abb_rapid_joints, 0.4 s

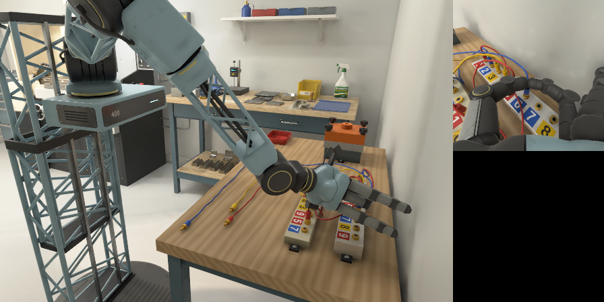R joints 45 70 40 105 117 31 -99, 866 10 973, 75 56 -36, 60 -80 0, 0, tips 0 -13 160, 30 124 157, 0 8 161, -30 125 157. Torso joints 650. Base. Camera 775 -762 1350, -32 88 -35, 94 34 0
MoveAbsJ [45.1,70.3,40.2,105.0,117.0,30.7,-99.4], vmax, fine, tool0;
g_MoveTo 0.0;
Set_thumb [0.0,-12.9,159.5];
Set_index [30.3,124.2,157.1];
Set_middle [0.0,7.9,161.4];
Set_ring [-30.3,125.0,156.8];
Set_torso [650.5];
Set_base [0.0,0.0,0.0];

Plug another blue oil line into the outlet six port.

Set_thumb [0.0,5.6,146.3];
Set_index [30.3,116.5,164.1];
Set_middle [0.0,-20.2,140.2];
Set_ring [-30.3,116.7,163.5];
